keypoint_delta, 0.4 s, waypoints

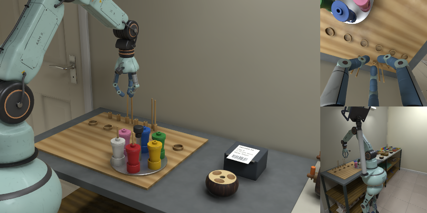R -127 480 1445, 0 100 1, -73 -1 69, 22, tips 0 -19 146, 16 9 146, -16 9 146. Base. Camera 683, 0 35 94, 100 -1 0

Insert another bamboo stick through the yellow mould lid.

R506521639511500508489500493t500500500i501501500m500500500 B500500500
